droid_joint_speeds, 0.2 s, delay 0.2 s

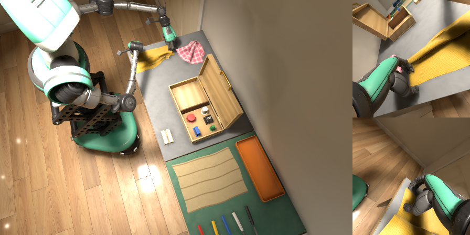R joints 46 10 -60 95 55 -72 -30, 381 140 15, 2 0 -100, -5 100 0, 44, tips 15 17 124, 23 76 125, 6 77 126, -10 40 66, -21 39 60. L joints 76 27 -75 50 108 -66 -74, 613 134 15, 2 0 -100, -10 99 -1, 43, tips 15 -18 125, 23 -76 126, 6 -76 125, -10 -40 67, -22 -39 60. Torso joints 231. Base. Camera 311 -826 1230, 13 35 -93, 94 -34 0

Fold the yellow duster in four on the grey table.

[-0.01, 0.01, 0.00, 0.02, -0.01, 0.00, 0.02, 0.64, 0.001, -0.019, 0.001, 0.001, -0.009, 0.001, 0.000, -0.026, 0.000, 0.000, 0.000, 0.000, 0.000, 0.000, 0.000, 0.00, 0.02, 0.00, 0.03, 0.00, 0.00, 0.02, 0.69, 0.000, -0.011, -0.001, 0.000, -0.008, -0.002, 0.000, 0.018, 0.001, 0.000, 0.000, 0.000, 0.000, 0.000, 0.000, 0.001, 0.000, 0.000, 0.00]
